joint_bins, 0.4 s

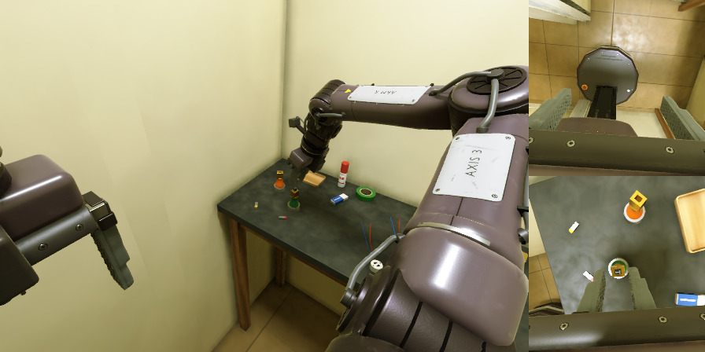R joints 10 113 -29 85 -52 22 100, 425 -651 118, 34 -7 -94, -19 -98 0, 28. L joints 163 7 -105 102 -62 70 -166, 303 -56 356, 0 0 -100, 0 -100 0, 110. Torso joints 633. Camera 107 -74 563, 50 -66 -56, -80 -61 0

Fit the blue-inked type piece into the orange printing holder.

121 121 131 124 131 123 126 65 128 128 128 128 128 128 128 255 128
